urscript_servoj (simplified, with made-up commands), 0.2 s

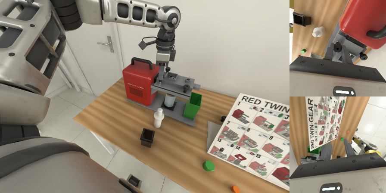R joints 128 64 -103 107 -67 105 109, 380 -299 357, 0 1 -100, -91 -42 0, 38. L joints 117 27 -117 83 -64 80 152, 500 139 262, 0 -1 -100, 97 25 0, 24. Torso joints 438. Base. Head 26 45. Camera 113 36 513, 64 31 -71, 44 -90 0
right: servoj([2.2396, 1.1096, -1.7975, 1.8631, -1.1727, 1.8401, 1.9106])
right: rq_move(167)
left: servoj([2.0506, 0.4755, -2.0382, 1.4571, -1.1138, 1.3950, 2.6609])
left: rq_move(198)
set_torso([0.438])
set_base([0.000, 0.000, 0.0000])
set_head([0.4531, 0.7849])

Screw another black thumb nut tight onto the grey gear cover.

left: servoj([2.0416, 0.4770, -2.0426, 1.4632, -1.1214, 1.3835, 2.6637])
left: rq_move(221)
set_base([0.000, 0.000, -0.0002])
set_head([0.4508, 0.7854])
